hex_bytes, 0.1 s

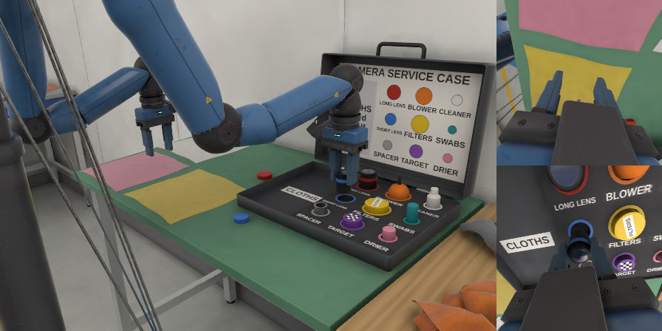R 200 414 968, 0 100 0, 67 0 -74, 35. L -275 395 1195, 0 100 0, 75 0 67, 51. Base. Camera 498, -2 36 93, 100 6 0

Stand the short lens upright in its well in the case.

81180B842800800800FFF800800800800800800752800800800
